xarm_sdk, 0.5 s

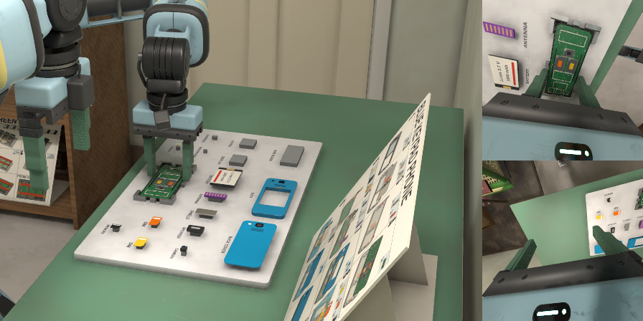R 387 -191 1018, 0 0 -100, 0 100 0, 110. L 402 170 830, 0 0 -100, -100 0 0, 55. Base. Camera 832 -1027 1468, -22 87 -44, 97 25 1
right.set_servo_cartesian([387.3, -191.3, 1018.5, 180.0, 0.0, 180.0])
right.set_gripper_position(850)
left.set_servo_cartesian([402.2, 170.1, 830.0, 179.9, -0.2, -89.9])
left.set_gripper_position(427)
base.move(0.0, 0.0, 0.0)

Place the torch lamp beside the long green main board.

right.set_servo_cartesian([387.5, -191.2, 1018.5, 180.0, 0.0, 180.0])
left.set_servo_cartesian([402.3, 170.1, 837.1, 179.9, -0.2, -89.9])
left.set_gripper_position(458)
